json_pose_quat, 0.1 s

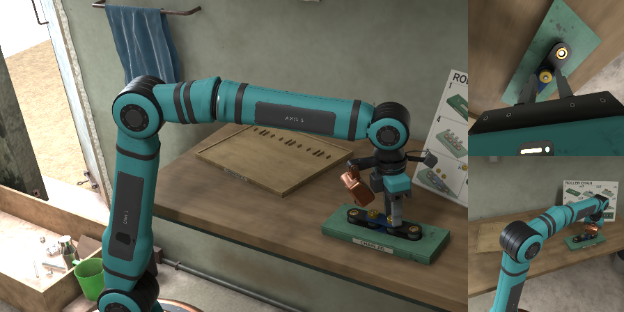R 491 -576 928, 0 0 -100, -48 -88 0, 35. Camera -495 -1451 1809, 49 74 -46, 78 -61 -14
{"arm": {"position": [0.491, -0.576, 0.928], "rotation": [0.001, -0.969, 0.246, 0.001], "gripper": 0.035}}

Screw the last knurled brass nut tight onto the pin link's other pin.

{"arm": {"position": [0.491, -0.576, 0.944]}}
